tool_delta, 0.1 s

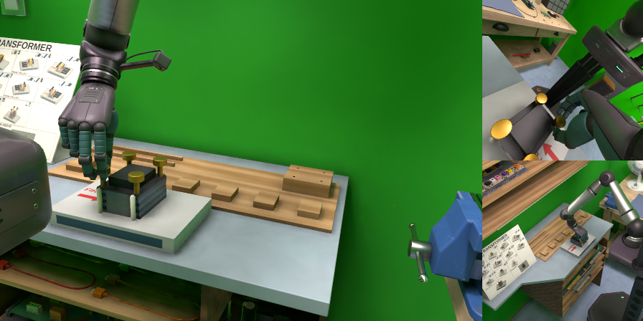R -216 252 613, 1 100 0, 1 0 -100, 25, tips 15 26 124, 24 66 126, 6 66 126, -10 40 66, -21 39 59. Base. Camera 361, 2 34 94, 100 -6 0

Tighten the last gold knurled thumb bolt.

R500499500501500554478t500508500i500494499m500493499r500500499l500500499 B500500500
